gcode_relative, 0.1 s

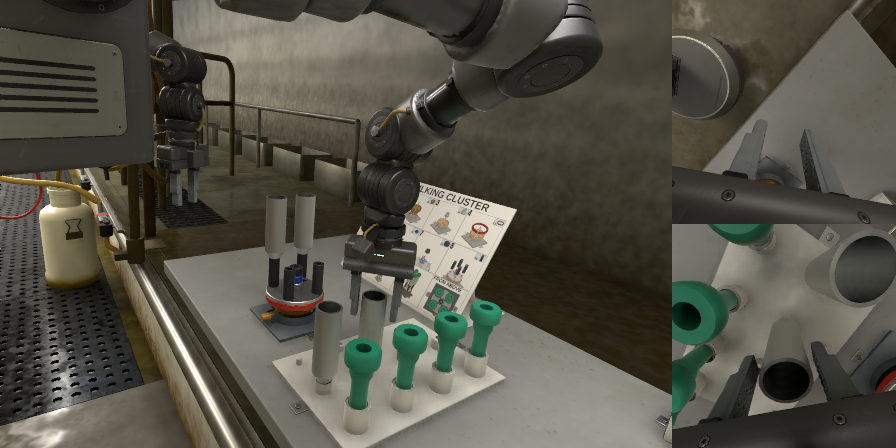R 471 -255 125, 0 0 -100, -36 93 0, 54. L 500 260 214, 0 0 -100, 99 11 0, 35. Base. Camera -111 -530 460, 81 51 -29, 55 -83 7

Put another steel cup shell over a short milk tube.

T1 G91 G1 X0.0 Y0.0 Z0.0 A0.0 B0.0 C0.3 S54.5
